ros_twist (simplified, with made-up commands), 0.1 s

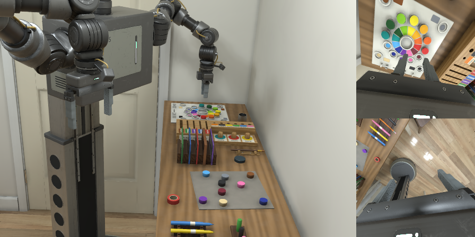R 361 -349 406, 0 0 -100, 0 -100 0, 110. L 66 671 129, -1 1 -100, 71 -70 -1, 40. Base. Camera 1106 -1029 833, -53 75 -39, 80 59 5

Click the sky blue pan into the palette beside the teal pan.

right_twist: {linear: {x: 0.000, y: 0.000, z: 0.000}, angular: {x: 0.00, y: 0.00, z: 0.00}}
right_gripper: {position: 0.110}
left_twist: {linear: {x: 0.168, y: -0.168, z: 0.010}, angular: {x: -0.01, y: 0.04, z: -0.59}}
left_gripper: {position: 0.040}
cmd_vel: {linear: {x: 0.000, y: 0.000}, angular: {z: 0.00}}
